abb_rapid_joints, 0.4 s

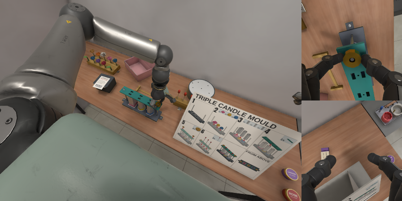R joints 123 51 -122 112 -78 -20 -94, 601 -378 1133, 48 -33 -81, -49 -87 6, 52, tips 0 -36 145, 23 103 129, 0 34 146, -23 103 129. L joints 96 37 -113 112 -70 -3 144, 464 175 941, 0 -1 -100, -95 33 0, 26, tips 0 24 145, 23 -89 140, 0 -20 146, -23 -87 141. Torso joints 816. Base. Head 29 56. Camera 118 33 1530, 49 27 -83, 48 -88 0
T_ROB_R: MoveAbsJ [123.2,51.5,-122.1,112.4,-78.5,-19.6,-94.3], vmax, fine, tool0;
T_ROB_R: g_MoveTo 52.3;
T_ROB_R: Set_thumb [0.0,-35.8,145.0];
T_ROB_R: Set_index [23.0,102.5,129.3];
T_ROB_R: Set_middle [0.0,34.3,146.3];
T_ROB_R: Set_ring [-23.0,102.6,129.3];
T_ROB_L: MoveAbsJ [95.9,37.4,-112.8,112.2,-70.1,-2.8,144.4], vmax, fine, tool0;
T_ROB_L: g_MoveTo 25.8;
T_ROB_L: Set_thumb [0.0,23.5,144.7];
T_ROB_L: Set_index [23.0,-89.0,140.0];
T_ROB_L: Set_middle [0.0,-20.0,146.5];
T_ROB_L: Set_ring [-23.0,-87.4,141.1];
Set_torso [816.2];
Set_base [0.0,0.0,0.0];
Set_head [28.7,56.2];

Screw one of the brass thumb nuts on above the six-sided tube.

T_ROB_R: MoveAbsJ [122.9,51.5,-122.2,112.4,-78.3,-19.9,-94.3], vmax, fine, tool0;
T_ROB_R: g_MoveTo 53.0;
T_ROB_R: Set_thumb [0.0,-35.7,145.1];
T_ROB_R: Set_index [23.0,101.7,129.4];
T_ROB_R: Set_middle [0.0,34.4,146.2];
T_ROB_R: Set_ring [-23.0,101.7,129.4];
T_ROB_L: MoveAbsJ [98.7,36.3,-117.4,112.4,-66.3,-1.6,97.8], vmax, fine, tool0;
T_ROB_L: g_MoveTo 9.6;
T_ROB_L: Set_thumb [0.0,6.3,138.7];
T_ROB_L: Set_index [23.0,-84.2,142.4];
T_ROB_L: Set_middle [0.0,5.0,135.9];
T_ROB_L: Set_ring [-23.0,-89.2,140.2];
Set_torso [818.4];
Set_head [28.6,56.2];
